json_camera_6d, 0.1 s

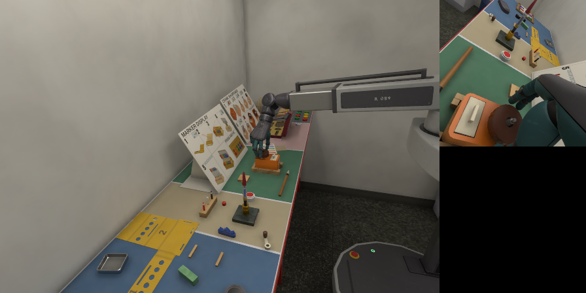R 202 21 1115, 11 87 48, -62 44 -65, 64, tips 15 8 122, 24 87 123, 6 86 123, -9 31 78, -19 32 70. Base. Camera 1413, -9 -90 -43
{"arm": {"position": [0.202, 0.021, 1.115], "rotation": [0.775, 0.226, -0.590, -0.622, 0.439, -0.648], "gripper": 0.064, "thumb": [0.015, 0.008, 0.122], "index": [0.024, 0.087, 0.123], "middle": [0.006, 0.086, 0.123], "ring": [-0.009, 0.031, 0.078], "little": [-0.019, 0.032, 0.070]}, "base": [0.000, 0.000, 0.000]}

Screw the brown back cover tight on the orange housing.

{"arm": {"position": [0.202, 0.021, 1.115], "rotation": [0.979, -0.001, -0.203, -0.177, 0.492, -0.852], "gripper": 0.064, "thumb": [0.015, 0.008, 0.122], "index": [0.024, 0.087, 0.123], "middle": [0.006, 0.086, 0.123], "ring": [-0.009, 0.031, 0.077], "little": [-0.018, 0.032, 0.071]}, "base": [0.000, 0.000, 0.000]}
